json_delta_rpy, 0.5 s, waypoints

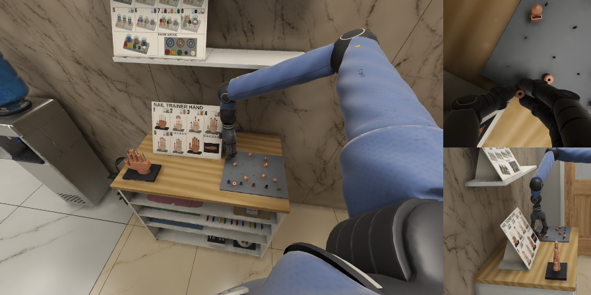R 726 -371 51, -7 0 -100, -99 11 7, 4, tips 0 -14 176, 15 11 178, -15 14 178. Head -26 43. Camera 132 -43 746, 65 -31 -69, -43 -90 0

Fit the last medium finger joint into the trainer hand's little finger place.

{"arm": {"position": {"x": 2.4, "y": 7.3, "z": 117.0}, "rotation": {"roll": -2.1, "pitch": -3.2, "yaw": 0.4}, "grip": 0.00, "thumb": {"thumb_x": 0.0, "thumb_y": 4.7, "thumb_z": -1.7}, "index": {"index_x": 0.0, "index_y": -3.6, "index_z": -1.6}, "middle": {"middle_x": 0.0, "middle_y": -5.2, "middle_z": -1.8}}, "head": {"pan": 0.1, "tilt": 0.0}}
